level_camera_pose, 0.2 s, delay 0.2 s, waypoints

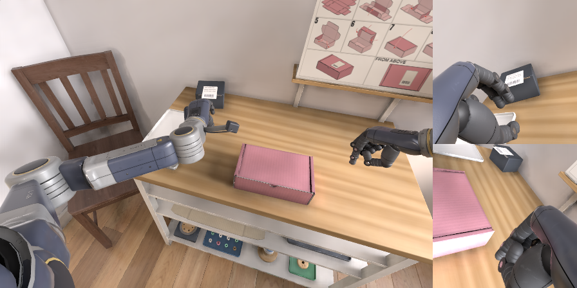R 358 423 345, -27 96 4, -50 -17 85, 0, tips 21 44 80, 17 48 124, 6 43 75, -10 41 66, -22 39 60. L -19 432 531, 24 79 57, 15 55 -82, 25, tips 15 -27 124, 23 -67 125, 6 -67 125, -10 -41 66, -21 -39 59. Base. Head 12 46. Camera 1337, 0 72 69, 100 0 0
R590606336473596504450483585000t500500500i500500500m500500500r500500500l500500500 L495608383524579557515555418025t500500500i500500500m500500500r500500500l500500500 B500500500 E500500

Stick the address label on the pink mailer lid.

R589606336474596504451483585000t501500499l500500501 L493613403510566575504575434026t500501500
